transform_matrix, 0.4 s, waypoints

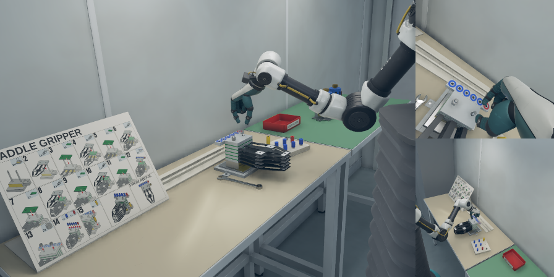R 520 -385 1023, 0 1 -100, 86 -51 -1, 11, tips 15 29 124, 15 66 125, 6 43 74, -9 40 65, -22 39 59. Base. Camera 383 853 1394, 20 -92 -33, -98 -19 -7
matrix: 0.514 0.858 -0.003 0.520 0.858 -0.514 0.011 -0.385 0.008 -0.008 -1.000 1.023; gripper: 0.011; thumb: 0.015 0.029 0.124; index: 0.015 0.066 0.125; middle: 0.006 0.043 0.074; ring: -0.009 0.040 0.065; little: -0.022 0.039 0.059
base: 0.000 0.000 0.000

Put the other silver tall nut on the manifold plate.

matrix: 0.846 0.533 -0.008 0.483 0.533 -0.846 0.019 -0.442 0.003 -0.020 -1.000 1.007; thumb: 0.015 0.028 0.124; ring: -0.010 0.040 0.065; little: -0.021 0.039 0.059
